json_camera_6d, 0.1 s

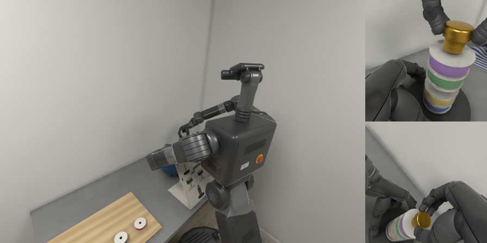R 8 130 1336, -6 91 42, -90 -23 37, 25, tips 16 26 124, 24 67 125, 6 67 125, -10 42 56, -22 41 51. L -19 252 1382, 55 57 61, 41 45 -79, 89, tips 15 5 124, 24 -99 126, 7 -99 125, -10 -40 66, -21 -39 59. Base. Camera 828, 6 -91 -41
{"right": {"position": [0.008, 0.130, 1.336], "rotation": [-0.427, 0.354, -0.832, -0.902, -0.226, 0.368], "gripper": 0.025, "thumb": [0.016, 0.026, 0.124], "index": [0.024, 0.067, 0.125], "middle": [0.006, 0.067, 0.125], "ring": [-0.010, 0.042, 0.056], "little": [-0.022, 0.041, 0.051]}, "left": {"position": [-0.019, 0.252, 1.382], "rotation": [0.727, -0.686, -0.011, 0.414, 0.452, -0.790], "gripper": 0.089, "thumb": [0.015, 0.005, 0.124], "index": [0.024, -0.099, 0.126], "middle": [0.007, -0.099, 0.125], "ring": [-0.010, -0.040, 0.066], "little": [-0.021, -0.039, 0.059]}, "base": [0.000, 0.000, 0.000]}

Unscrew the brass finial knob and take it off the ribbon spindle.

{"right": {"position": [0.008, 0.131, 1.337], "rotation": [-0.696, 0.261, -0.669, -0.716, -0.320, 0.620], "gripper": 0.028, "thumb": [0.016, 0.025, 0.124], "index": [0.024, 0.069, 0.125], "middle": [0.006, 0.069, 0.125], "ring": [-0.010, 0.042, 0.056], "little": [-0.021, 0.041, 0.051]}, "left": {"position": [-0.020, 0.256, 1.384], "rotation": [0.733, -0.680, -0.013, 0.412, 0.459, -0.787], "gripper": 0.087, "thumb": [0.009, 0.003, 0.124], "index": [0.024, -0.098, 0.125], "middle": [0.006, -0.098, 0.125], "ring": [-0.010, -0.040, 0.066], "little": [-0.021, -0.039, 0.059]}, "base": [0.000, 0.000, 0.000]}
